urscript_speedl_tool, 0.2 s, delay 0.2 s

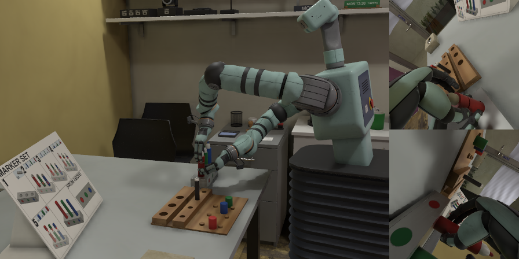R 13 544 1561, -92 34 19, -20 0 -98, 20, tips 13 22 104, 20 54 106, 6 54 105. L 9 493 1561, 0 100 0, 21 0 98, 38, tips 12 -14 104, 20 -65 105, 5 -65 105. Base. Camera 610, -1 24 97, 100 3 0

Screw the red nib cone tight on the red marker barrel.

speedl(in_tool([0.000, 0.000, 0.000, 0.00, 0.00, 0.00]), a=5) # right
rq_move(239) # right
set_thumb([0.000, 0.000, 0.000]) # right
set_index([0.000, 0.000, 0.000]) # right
set_middle([0.000, 0.000, 0.000]) # right
speedl(in_tool([-0.002, 0.003, 0.001, 0.01, 0.00, -1.98]), a=5) # left
rq_move(135) # left
set_thumb([0.000, 0.000, 0.000]) # left
set_index([0.000, 0.000, 0.000]) # left
set_middle([0.000, 0.000, 0.000]) # left
set_base([0.000, 0.000, 0.00])
